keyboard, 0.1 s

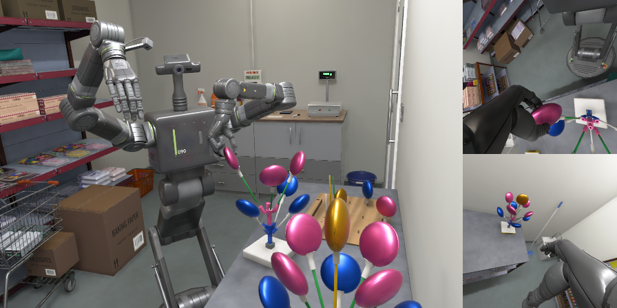R -266 139 934, 0 100 1, 48 1 -88, 96, tips 15 -12 123, 21 106 124, 4 106 125, -13 107 122, -28 104 102. L -28 342 1191, 44 86 -24, 89 -46 0, 28, tips 16 -25 125, 20 -69 126, 3 -67 125, -10 -40 66, -21 -39 60. Base. Camera 1547, -2 28 96, 100 6 0

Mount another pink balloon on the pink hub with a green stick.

L> f2 x15
